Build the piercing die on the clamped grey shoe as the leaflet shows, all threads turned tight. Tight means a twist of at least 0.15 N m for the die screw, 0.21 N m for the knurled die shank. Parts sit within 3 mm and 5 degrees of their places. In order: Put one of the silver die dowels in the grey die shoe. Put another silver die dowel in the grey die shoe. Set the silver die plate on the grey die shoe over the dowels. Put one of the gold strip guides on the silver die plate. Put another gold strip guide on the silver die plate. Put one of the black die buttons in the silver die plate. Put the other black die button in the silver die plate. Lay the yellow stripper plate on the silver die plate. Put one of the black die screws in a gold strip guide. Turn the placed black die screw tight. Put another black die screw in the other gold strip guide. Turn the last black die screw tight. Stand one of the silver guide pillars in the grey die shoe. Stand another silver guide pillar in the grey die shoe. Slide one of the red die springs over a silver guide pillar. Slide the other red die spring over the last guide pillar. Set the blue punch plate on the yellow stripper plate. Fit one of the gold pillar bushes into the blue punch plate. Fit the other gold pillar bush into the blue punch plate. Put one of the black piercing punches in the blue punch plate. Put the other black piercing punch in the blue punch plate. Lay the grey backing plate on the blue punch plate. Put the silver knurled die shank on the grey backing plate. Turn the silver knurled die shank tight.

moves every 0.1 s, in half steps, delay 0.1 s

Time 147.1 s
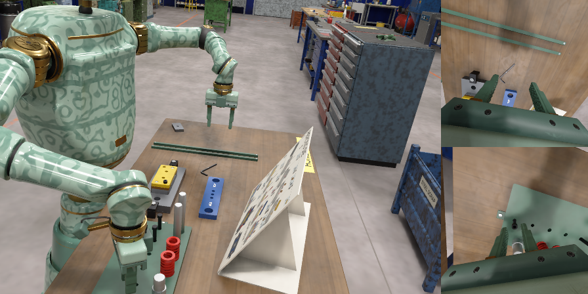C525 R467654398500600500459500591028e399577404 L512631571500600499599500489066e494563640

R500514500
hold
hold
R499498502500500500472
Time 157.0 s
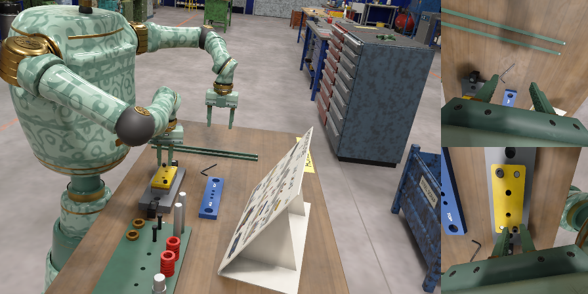C525 R468651531500600501407501464022e458591459 L512631571500600499599500489066e494563640

R499500502500390500500
R497500500500390500500
R500500500501392498500
R500500500501392498500e490520500
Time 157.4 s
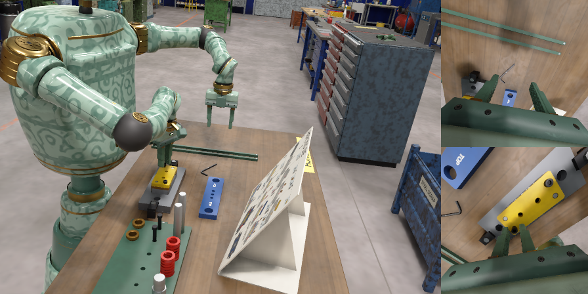C525 R468651531501600501462501408022e457594459 L512631571500600499599500489066e494563640

R498500499500390500500
R498500499500390500500
R500500500500392500500
R500498500500400500500e490518503
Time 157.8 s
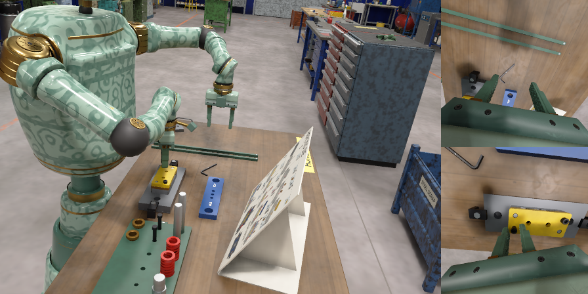C525 R468651531500600501540501409022e455597459 L512631571500600499599500489066e494563640

R497498500500436500500
R497500500500476500500
hold
R500500500500500500478
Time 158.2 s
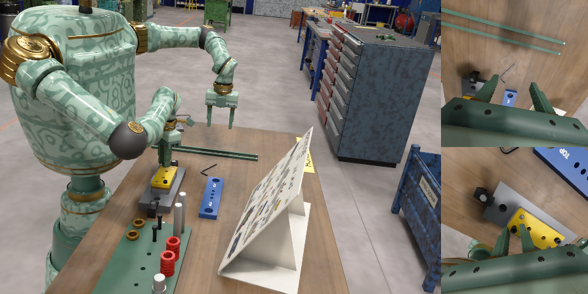C525 R468651531500600501565501424022e454599459 L512631571500600499599500489066e494563640

hold
hold
hold
R501500498500508500500
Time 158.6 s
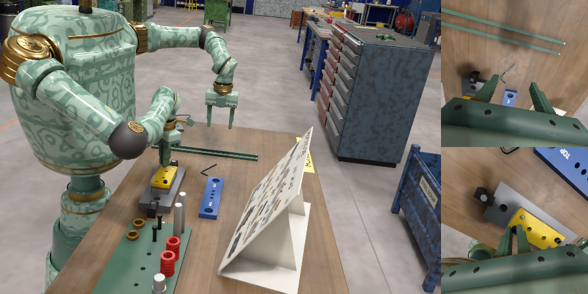C525 R468651532500600501565501424010e454599460 L512631571500600499599500489066e494563640

R501500498500546500500
R501500498500586500500
R501500498500606500500e507488498
R501500498498612499500
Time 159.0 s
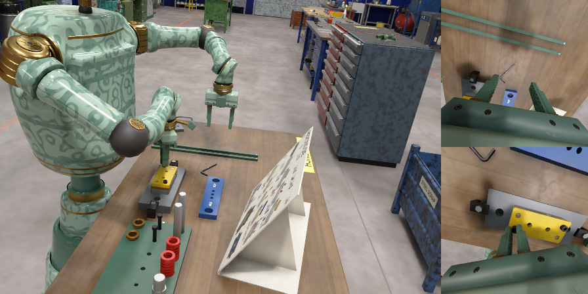C525 R468651532500600502519502402010e455597459 L512631571500600499599500489066e494563640

R501500498498612499500
R501500498498610499500e506486499
R501500498498610499500
R501500498498612499500
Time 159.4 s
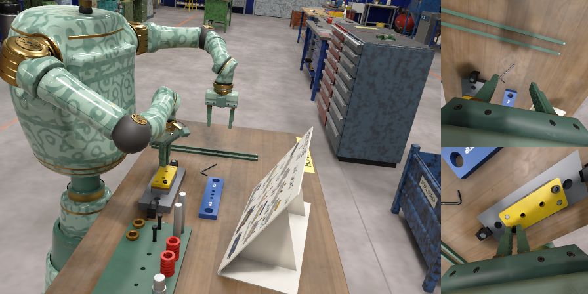C525 R468651532501600502441502419010e457593459 L512630571500600499599500489066e494563640

R501500498498610499500e507484501
R501500498500610500500
R501500498500610500500
R501500498498610499500e509482502
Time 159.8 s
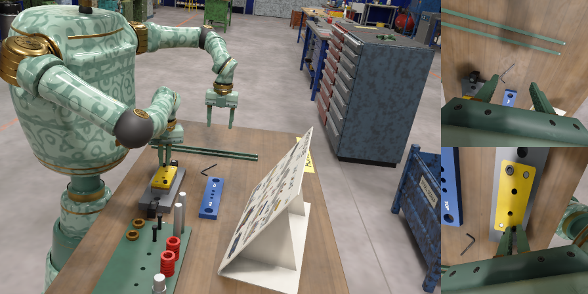C525 R468651531501600501401501488010e458590459 L512630571500600499599500489066e494563640

R501500498498610499500
R501500498500612500500
R501500498500612500500e506484502
R501500498498610499500
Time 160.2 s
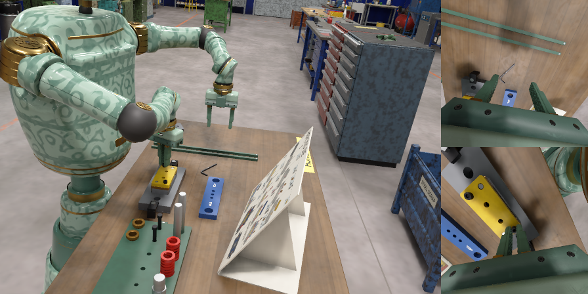C525 R468651531501600501423500564010e460586459 L512630571500600499599500489066e494563640

R501500498500610500500e506484505
R501500498500610500500
R501500498500610500500e505484504
R501498498500610500500
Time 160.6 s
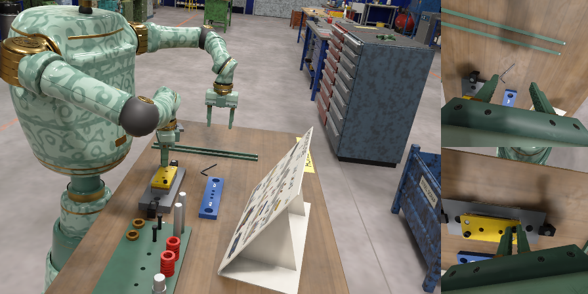C525 R468652531500600501493499600010e461582460 L512630571500600499599500489066e494563640

R501498498500612500500e505486504
R501498498500604500500
R503498500498566499500
R503498500498524499500
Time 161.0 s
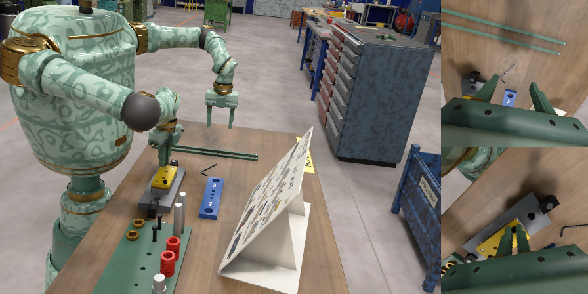C525 R468652531500600501556499583010e462580460 L512631571500600499599500489066e494563640

hold
R501498498500500500500
R501498498500492500512
R501498498500454500500
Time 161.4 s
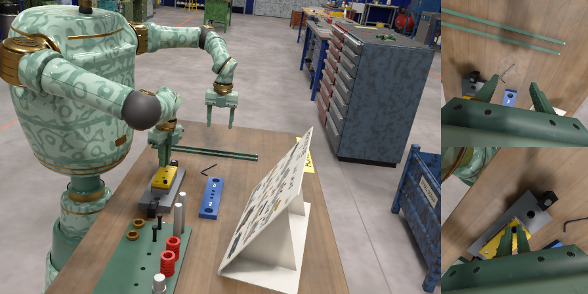C525 R468652531500600501558499582022e462579460 L512631571500600499599500489066e494563640

R500500500500414500500
R499500502500394500500e494522498
R499500502500390500500
R498500499500390500500
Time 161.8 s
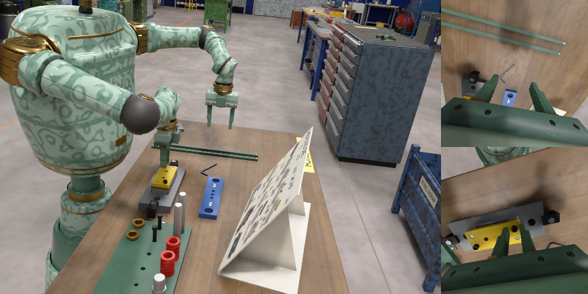C525 R468652531500600501491499600022e461583460 L512631571500600499599500489066e494563640

R498500499500390500500
R500500500500392500500
R500500500500392500500e493520499
R500500500500390500500
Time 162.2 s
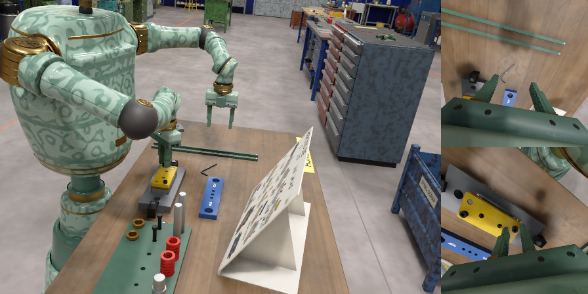C525 R468652531500600501421500562022e460586459 L512630571500600499599500489066e494563640

R500498500500390500500
R498500499500392500500
R497500500500390500500e491520498
R499500502500390500500
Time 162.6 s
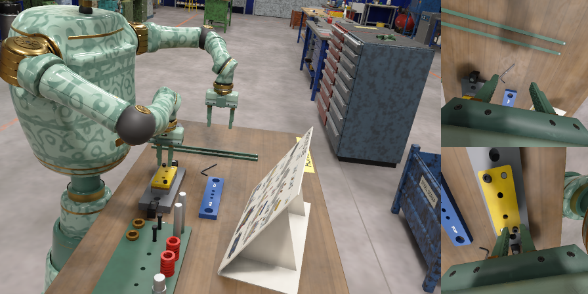C525 R468651531500600501401500485022e458590459 L512631571500600499599500489066e494563640

R500500500500390500500
R500500500501392498500
R498500499501392498500
R498500499500390500500e492520501
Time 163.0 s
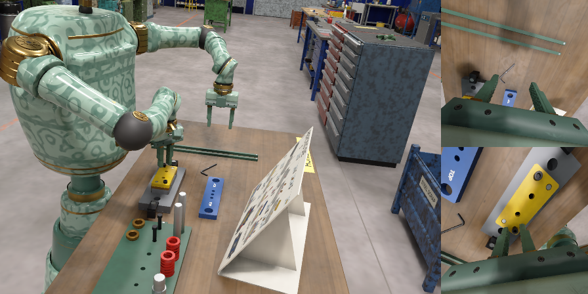C525 R468652531501600501443502418022e457593459 L512631571500600499599500489066e494563640

R499498502500390500500
R499500502500390500500
R498500499500392500500
R498500499500392500500
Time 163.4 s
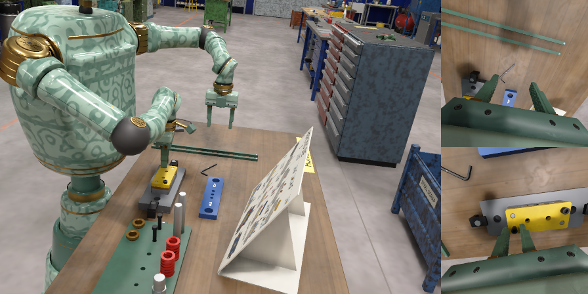C525 R468652531500600501520501402022e456596459 L512631571500600499599500489066e494563640

R500500500500398500500e492520501
R500500500500434500500
hold
hold
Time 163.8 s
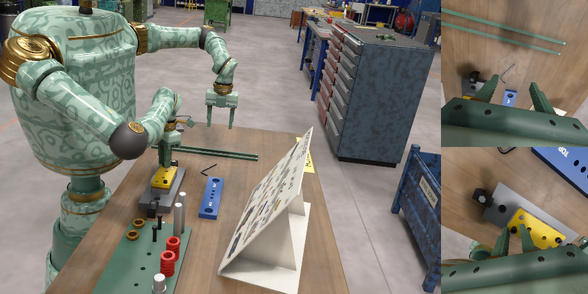C525 R468652531500600501564501423022e454599459 L512631571500600499599500489066e494563640

R498500499500500500478
hold
hold
hold
R501498498500508500500
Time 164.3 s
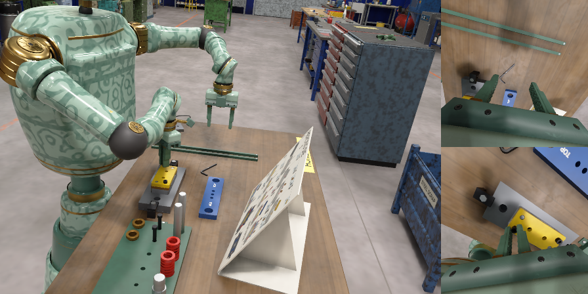C525 R468652532500600501564501423012e454599459 L512631571500600499599500489066e494563640

R501498498500546500500
R501498498498586499500
R501498498498606499500e504486498
R501498498498612499500
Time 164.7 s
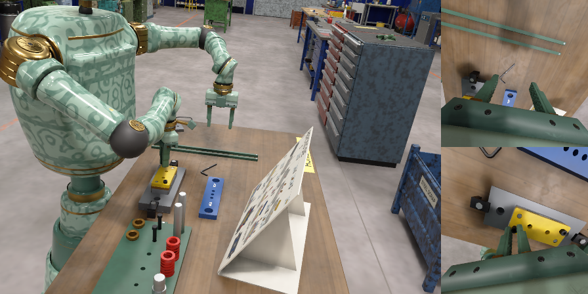C525 R468652532500600501528501404012e455597459 L512631571500600499599500489066e494563640

R501498498498612499500
R501498498498612499500e508484499
R501498498498612499500
R501498498498612499500
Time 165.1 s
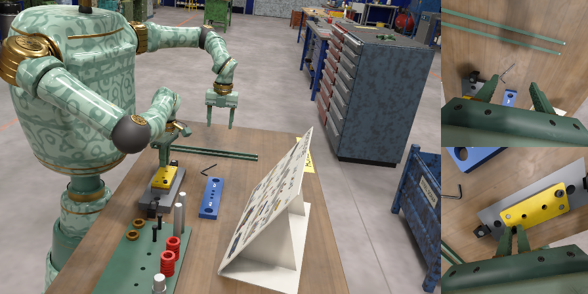C525 R468652532500600502449502414012e457594459 L512631571500600499599500489066e494563640

R501498498498612499500e509482502
R501498498498610499500
R501498498500610500500
R501498498500612500500e507484501
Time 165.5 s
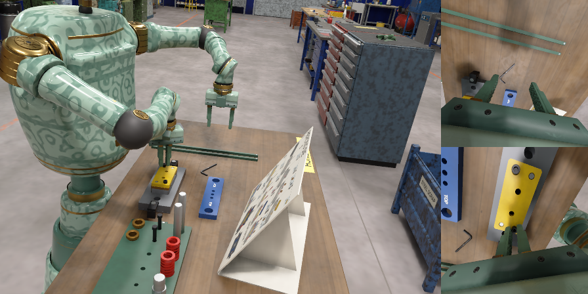C525 R468652532501600501402501478012e458590459 L512631571500600499599500489066e494563640

R501498498498612499500
R501498498498612499500
R501498498500612500500e506482502
R501498498500612500500
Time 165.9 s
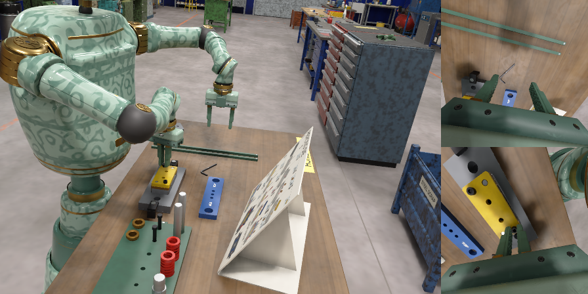C525 R468652531501600501417500556012e460586460 L512630571500600499599500489066e494563640

R501498498500612500500
R501498498500612500500e506484502
R501498498500612500500
R501498498500612500500
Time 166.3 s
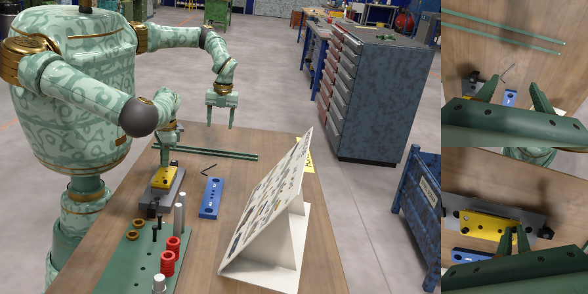C525 R468652531500600501484499599012e461583460 L512631571500600499599500489066e494563640

R501498498498610499500e506484502
R501498498498604499500
R500498500500566500500
R500498500500526500500
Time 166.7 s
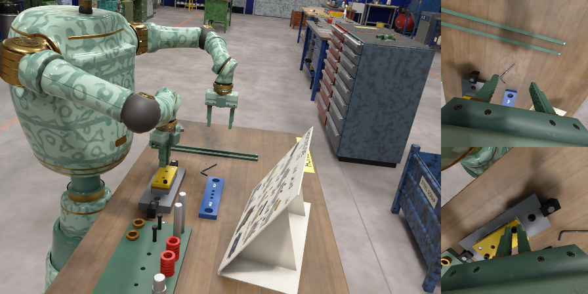C525 R468652531500600501556499583012e462580460 L512631571500600499599500489066e494563640

hold
hold
R501498498500454500510
R501498498500410500500
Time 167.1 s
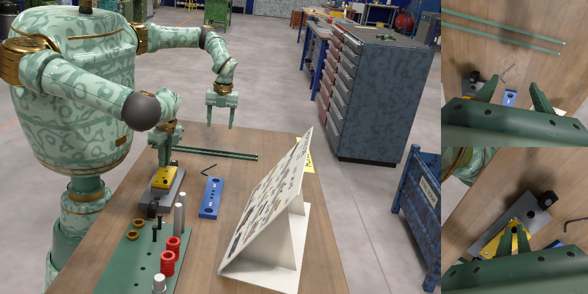C525 R468652531500600501557499582012e462580460 L512631571500600499599500489066e494563640

R500498500500392500500e494518498
R497500500500390500500
R498500499500390500500
R500500500500390500500
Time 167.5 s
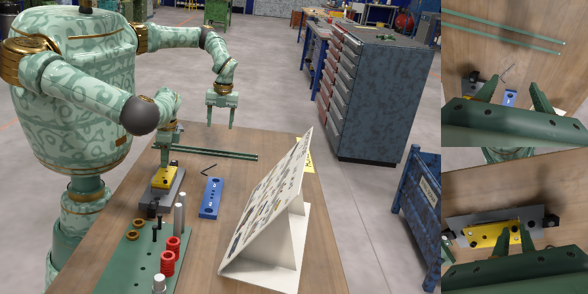C525 R468652531500600501491499600022e461583460 L513631571500600499599500489066e494563640

R500500500500392500500e494520498
R498500499500392500500
R498500499500390500500
R500498500500390500500
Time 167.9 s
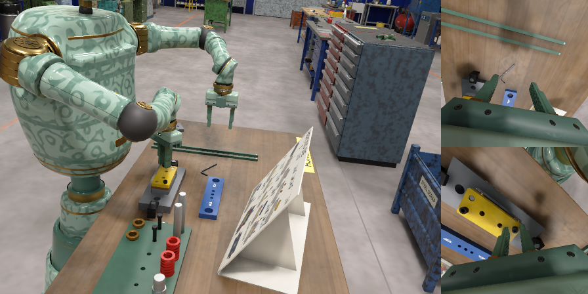C525 R468652531500600501416500554022e460587459 L512631571500600499599500489066e494563640

R499500502500390500500
R499500502500390500500e491520498
R500500500501390498500
R498500499500392500500
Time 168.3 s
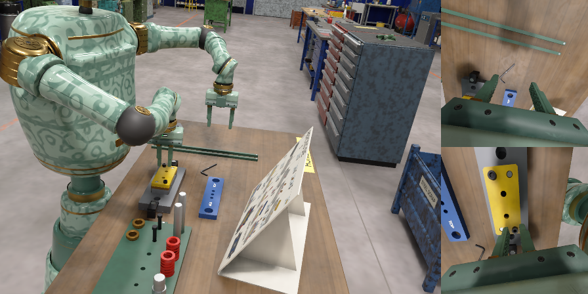C525 R468652531500600501403501476022e458591459 L513631571500600499599500489066e494563640

R497500500500392500500
R499500502500390500500e492520501
R500500500500390500500
R498500499500390500500
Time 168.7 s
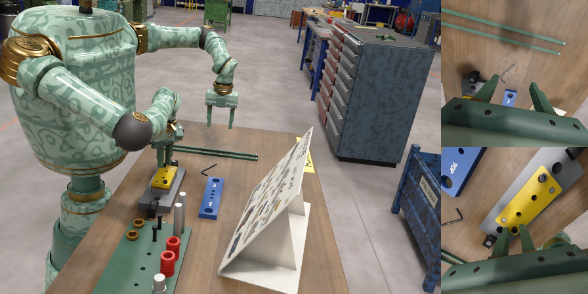C525 R468652531500600501451501413022e457595459 L512631571500600499599500489066e494563640

R498500499501390498500
R500500500501392498500
R500498500500392500500e490518503
R500498500500398500500
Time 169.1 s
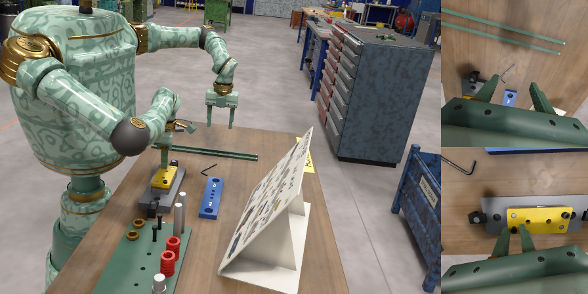C525 R468652531501600502529501404022e455598459 L512631571500600499599500489066e494563640

R497500500500434500500
R498500499500476500500
hold
R500500500500500500478
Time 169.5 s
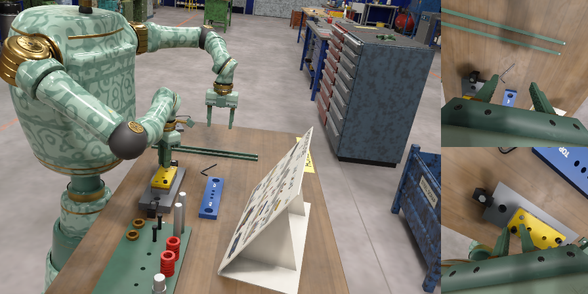C525 R468652531500600501564501423022e454599459 L512631571500600499599500489066e494563640

hold
hold
R501498498500502500500
R501498498500508500500
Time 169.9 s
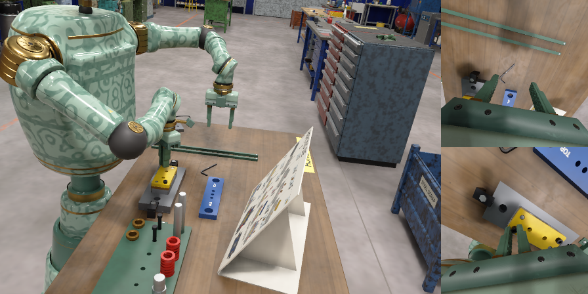C525 R468652531500600502564501423012e454599459 L512631571500600499599500489066e494563640

R501498498500546500500
R501498498498586499500e507488498
R501498498498606499500
R501498498498612499500
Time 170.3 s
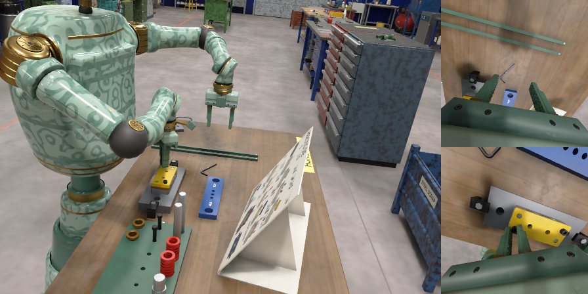C525 R467652532500600502527502404012e455597459 L512631571500600499599500489066e494563640

R501498498498612499500e508484499
R501498498498612499500
R501498498498612499500
R501498498498612499500e507484501
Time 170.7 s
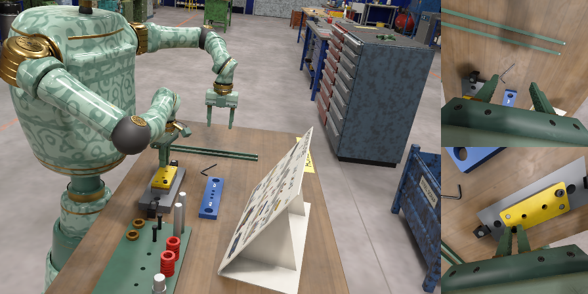C525 R467652532501600502448502414012e457593459 L512631571500600499599500489066e494563640

R502498497498610499500
R502498497500612500500
R502498497500612500500e507482501
R501498498497612500500
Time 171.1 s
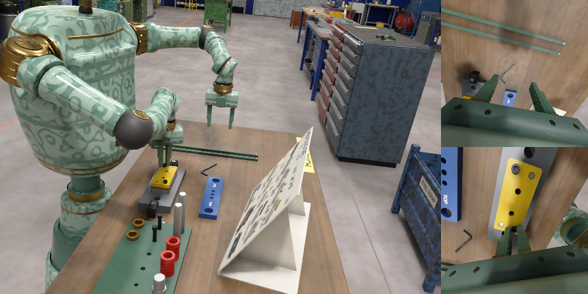C525 R468652532501600502402501479012e458590459 L512630571500600499599500489066e494563640

R501498498497610500500
R500498497498612499500e506484502
R500498497500612500500
R500498497500610500500
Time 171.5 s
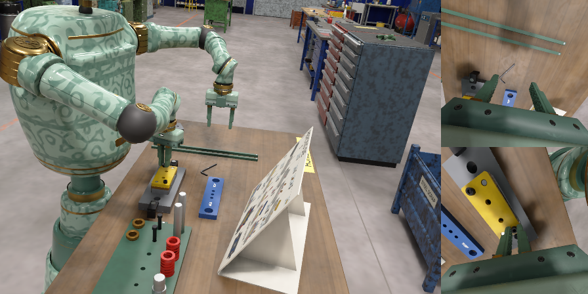C525 R468652532501600501418500557012e460587459 L513631571500600499599500489066e494563640

R500498497500610500500e508482503
R501498498500612500500
R501498498500612500500e506484502
R501498498498612499500
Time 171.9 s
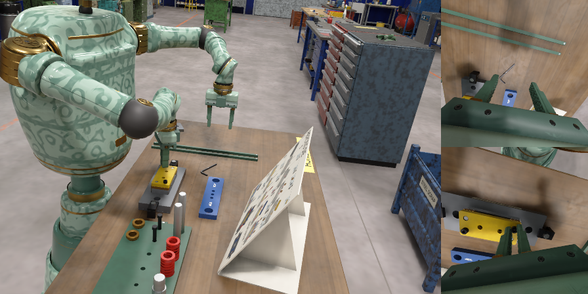C525 R468652531500600501484499599012e461583460 L512631571500600499599500489066e494563640

R500498500498612499500e505484504
R500498500500604500500
R500498500500566500500
hold
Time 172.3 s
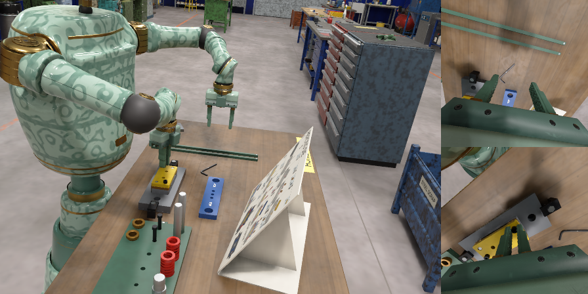C525 R468652531500600501557499582012e462580460 L512631571500600499599500489066e494563640

hold
hold
R500498500500456500510
R500498500500410500500
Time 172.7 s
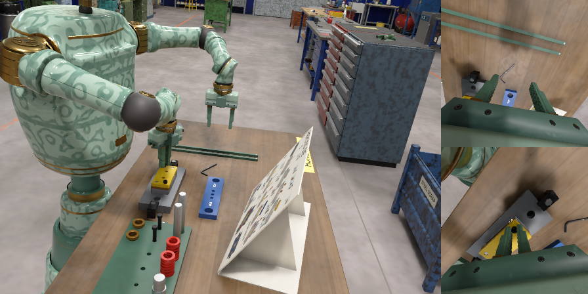C525 R468652531500600501558499582012e462581460 L512631571500600499599500489066e494563640

R500498500500390500500
R498500499500390500500e494520498
R498500499500390500500
R498500499500390500500
